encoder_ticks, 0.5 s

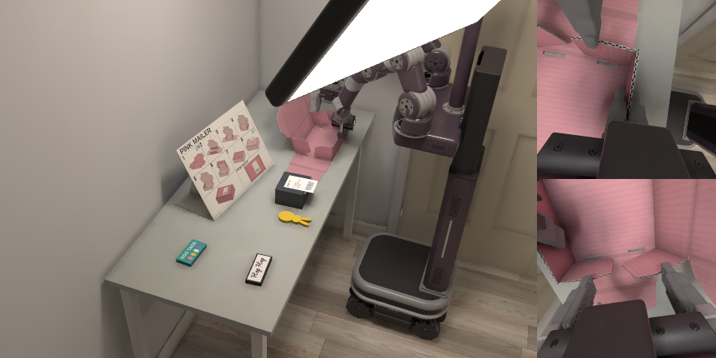R joints -5 44 26 88 -1 20 -86, 473 -152 91, 4 0 -100, 100 3 4, 92. L joints -28 27 84 43 72 27 -127, 376 -90 43, 1 -50 -86, -100 -1 -1, 7. Torso joints 792. Base. Camera -172 2062 1461, 31 -73 -61, -92 -39 0
1989,2546,2348,3044,2039,2275,1070,92,1730,2361,3003,2540,2862,2361,601,7,792,0,0,2048

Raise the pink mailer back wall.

1992,2568,2354,3036,2054,2278,1053,77,1729,2373,2997,2535,2861,2358,607,0,790,0,0,2048
